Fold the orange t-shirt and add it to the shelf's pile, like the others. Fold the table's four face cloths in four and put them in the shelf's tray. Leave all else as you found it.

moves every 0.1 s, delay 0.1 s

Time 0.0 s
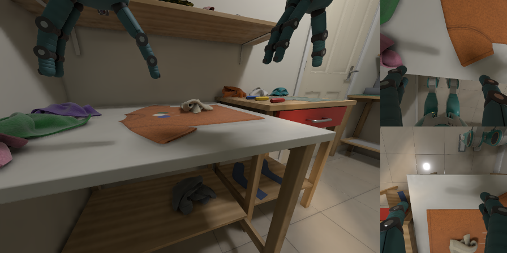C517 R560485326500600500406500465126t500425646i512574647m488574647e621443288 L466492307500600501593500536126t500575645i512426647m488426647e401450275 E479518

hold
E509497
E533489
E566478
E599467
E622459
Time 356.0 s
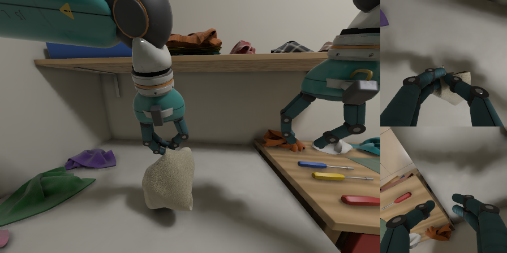C517 R559525310502597526412489545030t500476645i512523646m488523646e620485254 L487533319502591542600495508000t500508645i512495647m488493647e412473285 E503517

hold
hold
hold
hold
hold
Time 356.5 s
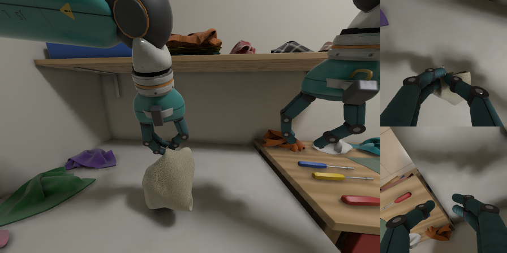C517 R559525310502597526412489545030t500476645i512523646m488523646e620485254 L487533319502591542600495507000t500508645i512495647m488493647e412473285 E503517

hold
hold
L502500500500503500500
L504500501501505500500
L506500502501507500500
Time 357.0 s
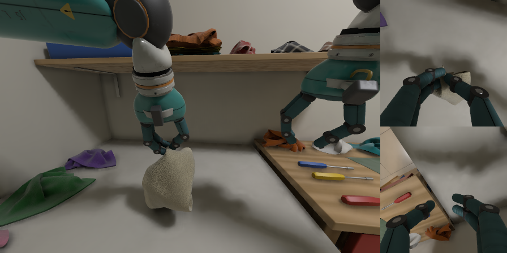C517 R559525310502597526412489545030t500476645i512523646m488523646e620485254 L488533319503591542600495504000t500508645i512495647m488493647e412473285 E503517

L508500502501510499500
L509500502501512499500
L509500502502513499500
L509500503502513499500
L509500503501512500500
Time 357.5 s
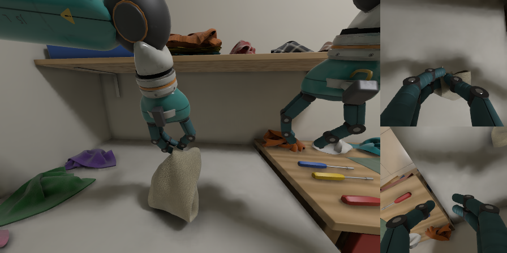C517 R559525310502597526412489545030t500476645i512523646m488523646e620485254 L493533320514589543598494482000t500508645i512495647m488493647e412474285 E503517

L509500502501512500500
L509500502502513499500
L509500503502513499500
L509500503501513499500
L509500502501513499500
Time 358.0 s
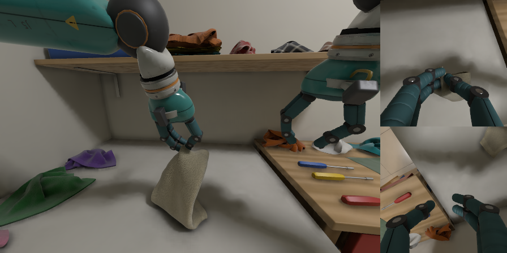C517 R559525310502597526412489545030t500476645i512523646m488523646e620485254 L499533321524588540591494459000t500508645i512495647m488493647e411474285 E503517

L508500502502512500500e499497500
L507500502502512500500
L507500502501513499500
L507500502501513499500
L507500502502513499500
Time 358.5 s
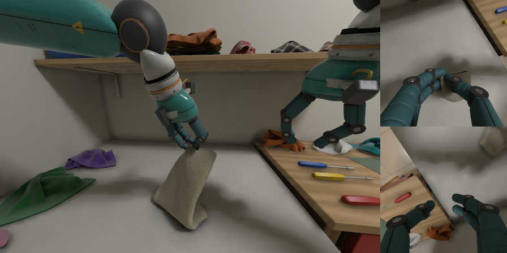C517 R559523314502597526411489545030t500476645i512523646m488523646e619483259 L502531327534587536579495438000t500508645i512495647m488493647e410472289 E503517

L507500502501513499500
L507500502501512498500
L507501502501512498500
L507502502501513498500
L508501502501513497500
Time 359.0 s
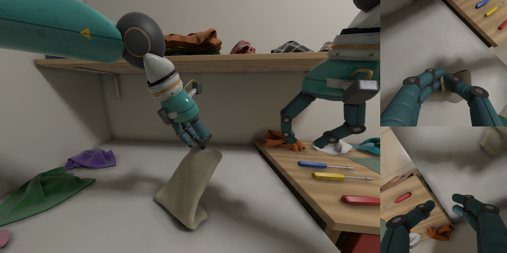C517 R559523314502597526411489545030t500476645i512523646m488523646e619483259 L506531328544585528561495421000t500508645i512495647m488493647e410473288 E503517

L508501502501512497500
L507502502501512498500
L507503502500513498500
L507503502500513497500
L506503502501512497500
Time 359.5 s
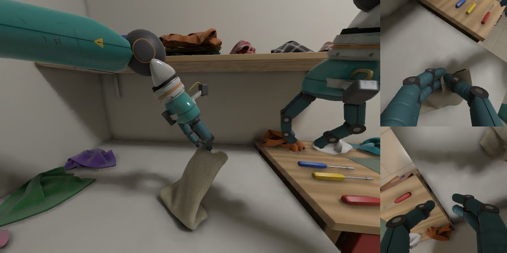C517 R559523314502597526411489545030t500476645i512523646m488523646e619483259 L511533328553583518541493409000t500508645i512495647m488493647e411477289 E503517

L505503502501512497500
L505504502501513498500
L504505502501513498500
L504504501501513497500
L503505501501513497500
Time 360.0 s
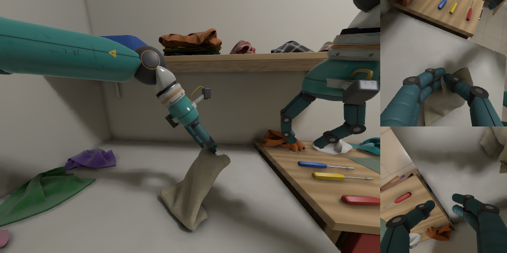C517 R559523314502597526411489545030t500476645i512523646m488523646e619483259 L513535329560580505518493402000t500508645i512495647m488493647e414482289 E503517

L501506501501512498500
L498507501500508497500
L495510501500503497500
L491514500500501497500
L488517500499500496500
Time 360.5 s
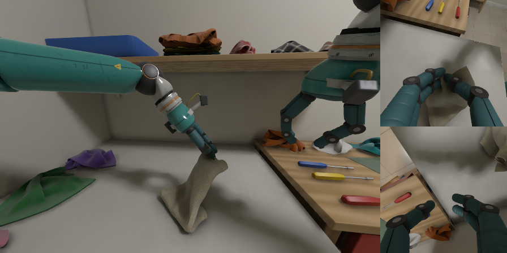C517 R559523314502597526411489545030t500476645i512523646m488523646e619483259 L512540329564577498506493400000t500508645i512495647m488493647e413488288 E503517

L485518501499500496500
L483518501499500496500
L484517501499501496500
L484516501499501497500
L484513501500500497500
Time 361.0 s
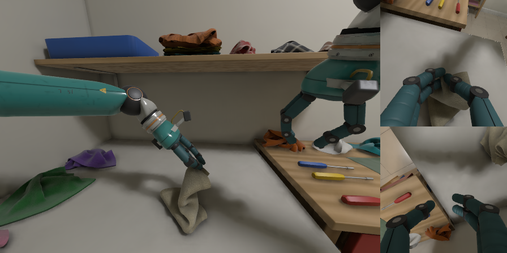C517 R559523314502597526411489545030t500476645i512523646m488523646e619483259 L503549330569572496505490401000t500508645i512495647m488493647e407496283 E503517

L484512501500500497500
L484511500
L483510501500500498500
L483510501500500497500
L482510500
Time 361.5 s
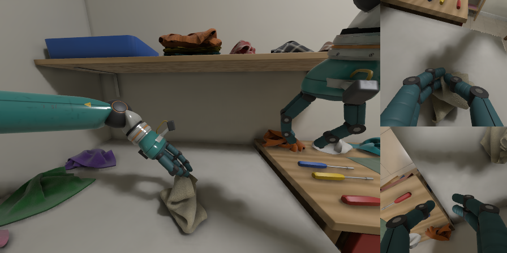C517 R559523314502597526411489545030t500476645i512523646m488523646e619483259 L494555330573568496504490401000t500508645i512495647m488493647e402501278 E503517

L481510501500500498500e491504493
L481509501500500497500
L482509501500500497500
L482509501500500498500
L482508501500501498500
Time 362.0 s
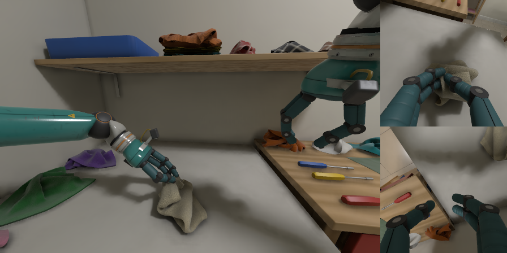C517 R559525310502597526412489545030t500476645i512523646m488523646e620485254 L485562327576565496504490401000t500508645i512495647m488493647e398506270 E503517

L481508501
L481507501500500499500
L482507501500500499500
L482507500500500499500
L482507501500500499500
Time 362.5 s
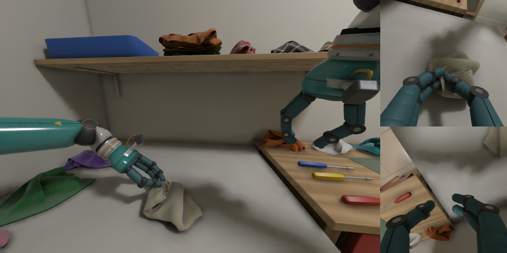C517 R560525310502597526412489545030t500476645i512523646m488523646e620485254 L475566327577564496503490401000t500508645i512495647m488493647e395509266 E503517

L481507501500500499500
L481506501500500499500
L481506501500500499500
L484505501
L487504501500500499500
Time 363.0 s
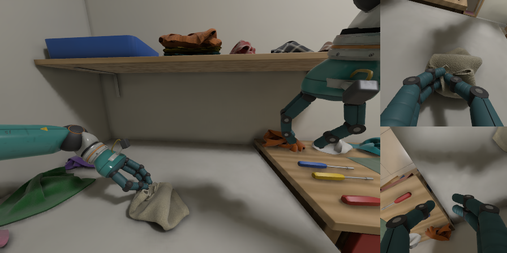C517 R559525310502597526412489545030t500476645i512523646m488523646e620485255 L465569328578562496503490401000t500508645i512495647m488493647e393510264 E503517

L490504500
hold
L498501500
hold
hold
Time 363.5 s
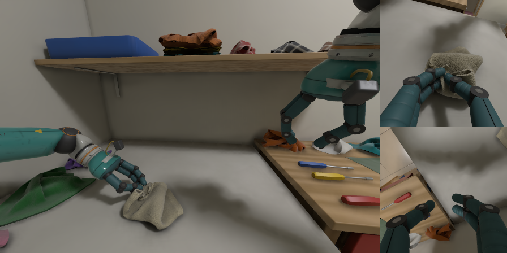C517 R560525310502597526412489545030t500476645i512523646m488523646e620485255 L462570328579562496504489401000t500508645i512495647m488493647e392511263 E503517

R496502501500498500500t500504500i500496500m500496500 L500500500
R491505502500496501500t500512500i500488500m500488500
R486509503499495501500t500509500i500492500m500491500 L500499500
R483511503499494501500t500508497i500493498m500493498 L500498500
R480512503499492502500t500502500i500497500m500497500 L500498501
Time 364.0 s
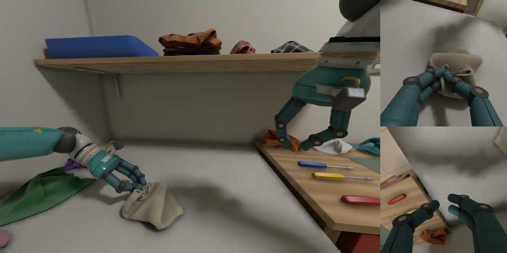C517 R554529311498597525409488539012t500485645i512515646m488514646e617488257 L462569328579562496504489401000t500508645i512495647m488493647e392510263 E503517

R479513504499491502500t500508497i500494498m500494498 L500498501
R478514504499492502500t500518493i500486495m500486495 L500497500
R478514504499492502500t500500502i500499501m500499501
R478514503499491502500t500502500i500497500m500497500 L499498500
R479513503499491502500t500491504i500505503m500505503 L499498500
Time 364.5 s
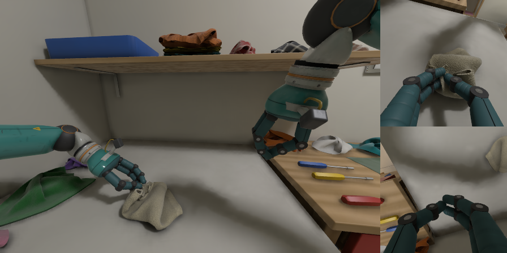C517 R541534317491597522404486523000t500493644i512508645m488508645e610491266 L461566332579562496504489401000t500508645i512495647m488493647e390508267 E503517

R479514502499491502500t500495502 L499497500
R479514503499492502500 L500497500
R478514503500492502500 L500498500
R479514502499491502500m500501500 L499498500
R479515502499491502500 L499498500
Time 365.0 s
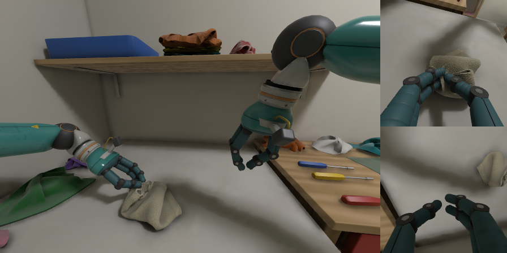C517 R529542318484597518402482507005t500488645i512511647m488511647e602496270 L460565332579562496504489401000t500508645i512495647m488493647e390507267 E503517

R479515502499492502500 L500498500
R478515502499492502500 L500498500
R479514502499492502500 L499498500499500500500
R479514502499493502500 L499498500499499501500
R479515501499494502500 L499498500498499502500
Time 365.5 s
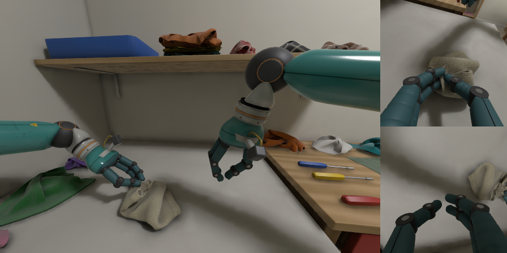C517 R517550319478597513403479493006t500488645i512511647m488511647e594501273 L460564332578562496505489401000t500508645i512495647m488493647e389506267 E503517

R479515501499494502500 L500498500498499503500
R479515502499495502500 L499498500498499503500
R479515501499495501500 L499498500498498502500
R479514501500494501500 L499498500498498502500
R479514501500494502500 L500498500498499503500
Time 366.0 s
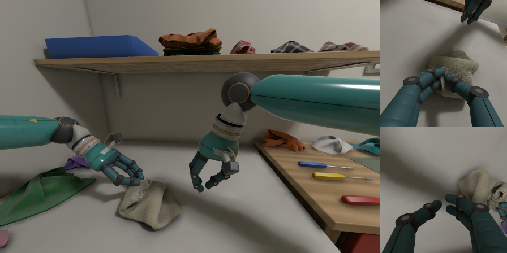C517 R505558319474596509405476483006t500488645i512511647m488511647e584505275 L460563332575566496508485401000t500508645i512495647m488493647e388504267 E503517

R479515501499495502500 L500498500499499503500
R479516501499495501500 L499498500499498502500
R479515501499495501500 L499498500498498502500
R480514500499495502500 L499498500498499503500
R483513500499495502500 L499498500498499502500
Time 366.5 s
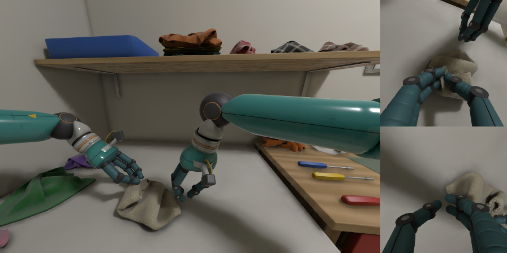C517 R493566320470595504407472474006t500488645i512511647m488511647e574509277 L459562332572570496512483402000t500508645i512495647m488493647e388501268 E503517

R487511500499496501500 L499499500498499502500
R490508500500497500500
R494504500
R498501500
hold
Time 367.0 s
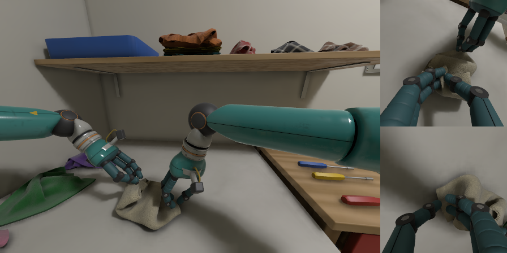C517 R488570319470595502409471470006t500488645i512511647m488511647e569510277 L459561332570571496513481403000t500508645i512495647m488493647e388501268 E503517

hold
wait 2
R500502500
R500503500
R500504500
R500505500
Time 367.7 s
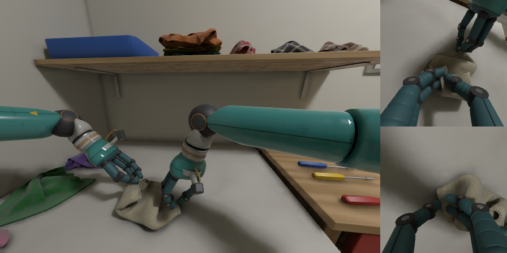C517 R489571320469595502409471470006t500488645i512511647m488511647e569511277 L459561332571571496513481403000t500508645i512495647m488493647e388501268 E503517

R500506500
R500506500
R500505500499500501500
R500505500
R501506500500500500500
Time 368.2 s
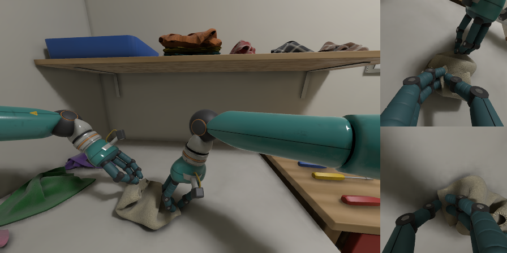C517 R489574320469595501409470471005t500488645i512511647m488511647e568512276 L459561332571571496513481403000t500508645i512495647m488493647e388501268 E503517

R500500500500500500500
Rt500498501
hold
hold
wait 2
Ri500501500
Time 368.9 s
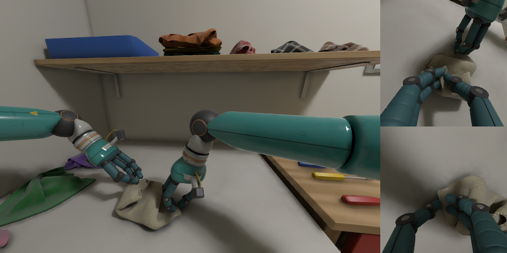C517 R489573320469595501409470471006t500488645i512511647m488511647e568512276 L459561332571571496513481403000t500508645i512495647m488493647e388501269 E503517

L498500500
L496500501
L495501501
L495501501
Rt500498500 L494501502
L494500502
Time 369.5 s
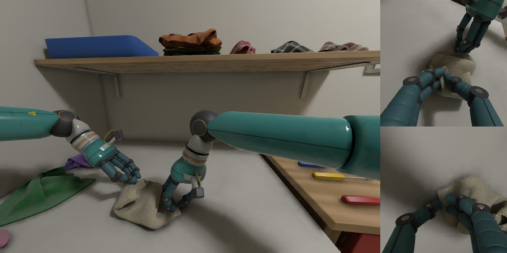C517 R489575316469595501409470471006t500488646i512512646m488511647e569514272 L458564328571571496513481403000t500508645i512495647m488493647e388503264 E503517

L495500501
L495501501
L494501501
L494501501
L495500501
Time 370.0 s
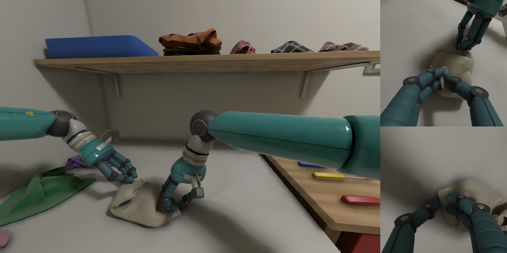C517 R489575316469595501409470471007t500487645i512512646m488511647e569514272 L454564329571571496513481403000t500508645i512495647m488493647e388503264 E503517

L495500501
Rt500500501i500500501 L494501501
L494501501
Ri500499500 L495500501
Ri500499500 L495500502
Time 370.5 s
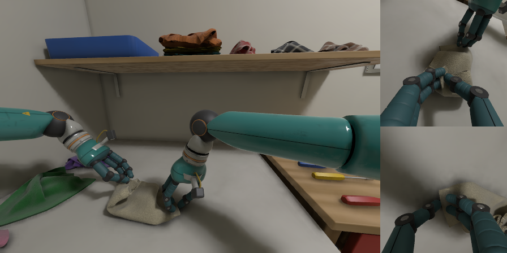C517 R489575316469595501409470471007t500487646i512512647m488511647e569514272 L451564330571571496513481403000t500508645i512495647m488493647e388503264 E503517

L494501502
L494501501
L495500501
Ri500499499 L495500501
L495500502
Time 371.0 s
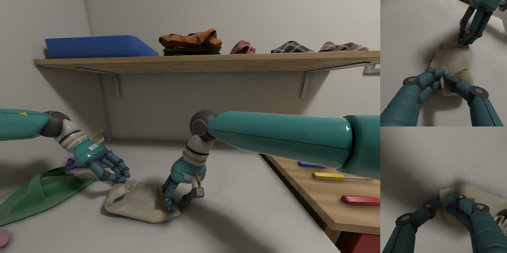C517 R489575316469595501409470471007t500487646i512512647m488511647e569514272 L449564330571571496513481403000t500508645i512495647m488493647e387503263 E503517

L494501502
Rt500500499 L494500501
L495500501
L494501501
L494501501
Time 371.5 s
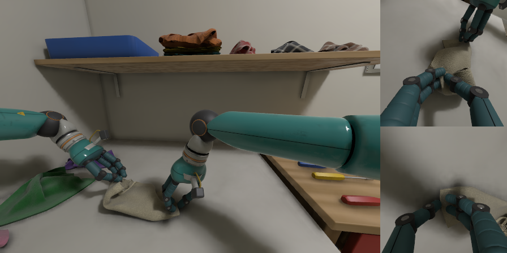C517 R488573320469595501409470471006t500488645i512511646m488511647e568512276 L445563335571571496513481403000t500508645i512495647m488493647e387501267 E503517

L494501501
Rt500500501 L495500501
L495500502
L494500502
L494501501
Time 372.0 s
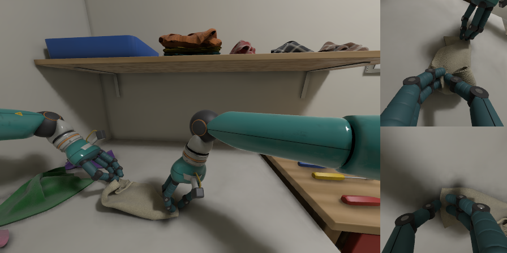C517 R488573320468595501409470471006t500488646i512511646m488511647e568512276 L442563336571571496513481403000t500508645i512495647m488493647e387501268 E503517

L494501501
L494501501
Ri500499500 L495500502
Rt500499500 L495500501
L495501501
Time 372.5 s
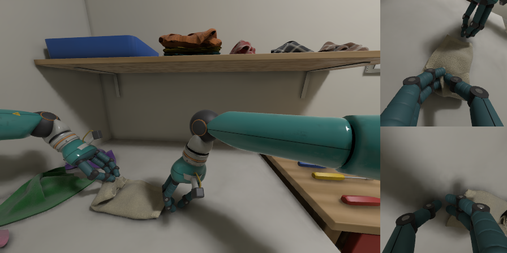C517 R489575316469595501409470471006t500488646i512511646m488511647e569514272 L439565332571571496513481403000t500508645i512495647m488493647e388503264 E503517

L494501501
Rt500499500i500501500
L499500501
Rt500499500
hold
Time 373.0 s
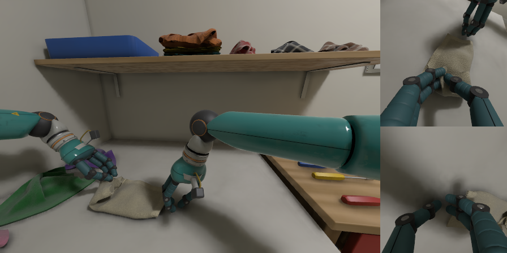C517 R489573320469595501409470471006t500488645i512512646m488511647e568512276 L437563337571571496513481403000t500508645i512495647m488493647e387501268 E503517

hold
R501498499 L500498499501500500500
R503496499500501500500 L501495499
R505493499500502500500 L503492499501501500500
R507490498499502500500 L504489499502502500500
R508488498499502500500 L504487498502502500500
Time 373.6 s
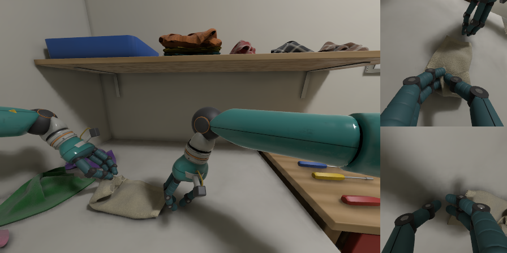C517 R491571319469595501409470473007t500487645i512512646m488511647e571511276 L438560336570571497512484402000t500508645i512495647m488493647e385499267 E503517

R508488498499503500500 L505487498502502499500
R509488497499503499500 L506488498502502499500
R509489497499503500500 L506490498502502500500
R510489497499503500500 L507492498502502500500
R510491497499502500500 L508494498502502501500
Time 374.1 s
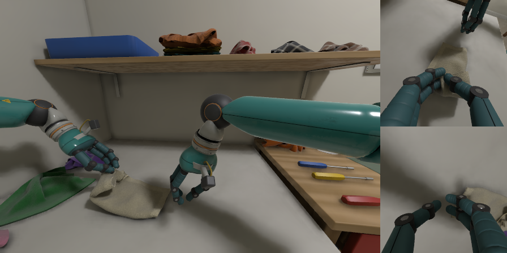C517 R497566313469595502407470478007t500487645i512512646m488511647e578511272 L442556331571571497508488401000t500508645i512495647m488493647e384499262 E503517

R511491497500502500500 L508495498502502502500
R511492496500502500500 L507495497502503503500
R511492496499502500500 L508496497502503503500
R511492496 L509496498502502503500
R513492497499501500500 L509496497502502503500
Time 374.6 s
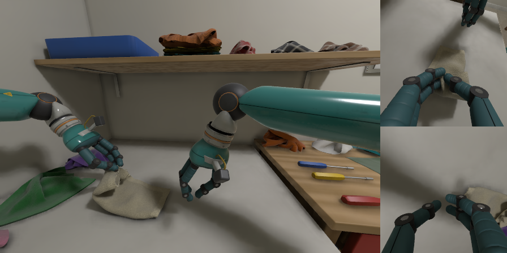C517 R503561312469595502406470482007t500487645i512512646m488511647e584510270 L446554330567575497504492400000t500508645i512495647m488493647e383496262 E503517

R513493496499502500500 L510496497502502503500
R513493496 L510497497502502503500
R513493496499501500500 L510498497502502503500
R513494496499502500500 L511498497502502503500
R513495495 L511498497501502503500
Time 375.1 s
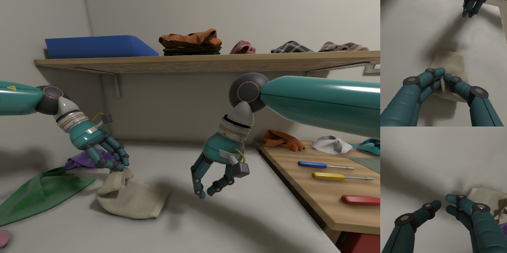C517 R510557310469595502406470485007t500487645i512512646m488511647e591508268 L452552328562578497501496400000t500507645i512495647m488493647e383494263 E503517

R514495495500501500500 L511498496501503503500
R513496496500501500500 L511499496502502503500e502494504
R511497497499501500500 L509499498502502503500
R509498497499501500500 L506499498
R505499498 L504501499500501501500
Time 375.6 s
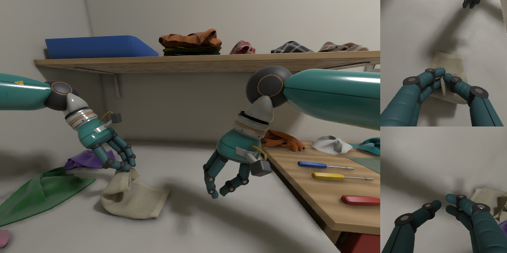C517 R517556307469595502406470487007t500487645i512512646m488511647e597507265 L457552327558582497498498400000t500507645i512495647m488493647e385492265 E503517

L502500500
hold
hold
L503501499501500501500
L506502499501501502500
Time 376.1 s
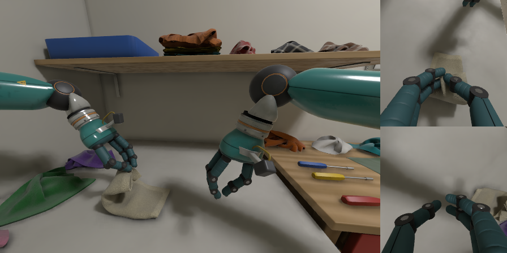C517 R517555307469595502406470487007t500487645i512512646m488511647e597507265 L458552326557582498498499400000t500507645i512495647m488493647e385492265 E503517

L509502499501502502500
L511503498501502503500
L512505497501502504500
L512505498501502504500
L513506498501502504500
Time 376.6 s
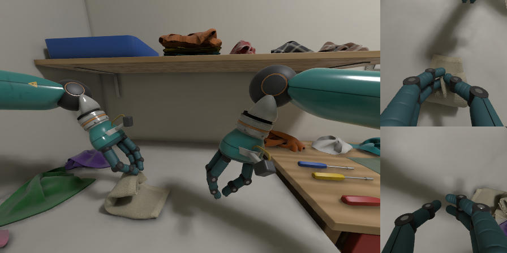C517 R517555307469595502406470487007t500487645i512512646m488511647e597507265 L463554326552585497495500400000t500507645i512495647m488493647e388492268 E503517

L512507498502502505500
L511506498502502505500
L511507498501502504500
L510508498501502504500
L509508498501502504500
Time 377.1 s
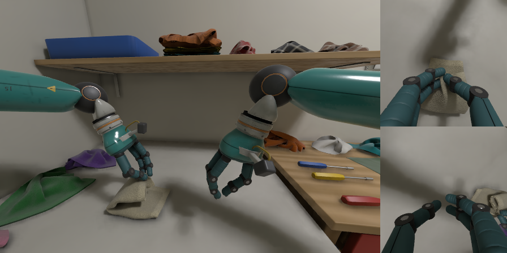C517 R517555307469595502406470487007t500487645i512512646m488511647e597507265 L469558324544590498491502400000t500507645i512495647m488493647e393493272 E503517

L509508498501502505500
L509508498501502507500
L509509498500502507500
L508510499500501507500
L507512498500501507500
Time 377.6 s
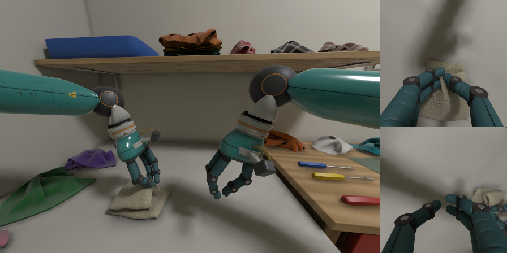C517 R517555307469595502406470487007t500487645i512512646m488511647e597507265 L474563324533594497488502401000t500507645i512495647m488493648e400493276 E503517

L507511498501502507500
L506511499501502507500
L506510499500502506500
L504509499500501505500
L503507499500501503500
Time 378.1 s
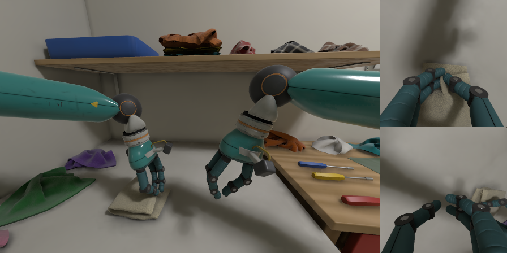C517 R517555307469595502406470487007t500487645i512512646m488511647e597507265 L477569323522597497485501401000t500507645i512495647m488493648e407494280 E503517

L501504499500501502500
hold
hold
hold
L502500500
L504500500500500501500
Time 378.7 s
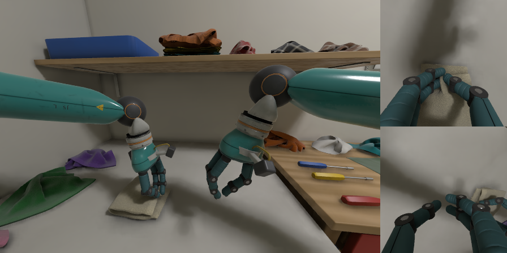C517 R517555307469595502406470487007t500487645i512512646m488511647e597507265 L477570323520598497484500401000t500507645i512495647m488493648e408494280 E503517

L505500499
L505501499500500502500
L505501499
L505500500500500501500
L503500500
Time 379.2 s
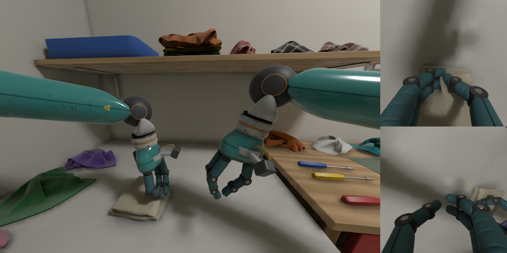C517 R517555307469595502406470487007t500487645i512512646m488511647e597507265 L480570322518598497485500401000t500507645i512495647m488493648e411494281 E503517

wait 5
Lt500470480i500524485m500527484
Lt500484489i500511492m500514491
Lt500508499i500490499m500492498
Lt500521501i500478500m500480499
Lt500524502i500476501m500479500
Lt500520501i500482501m500483500
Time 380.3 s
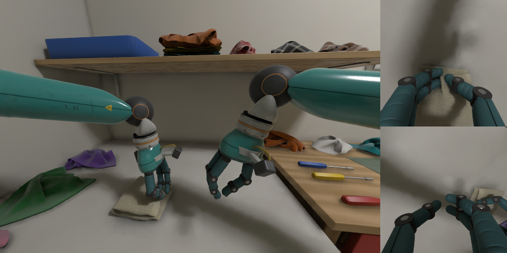C517 R517555307469595502406470487007t500487645i512512646m488511647e597507265 L480570322518598497485500401018t500518645i512483646m488482646e411494281 E503517

Lt500508500i500493500m500493500
Lt500501500m500499500
Lt500498500
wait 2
L500498500
L500495500
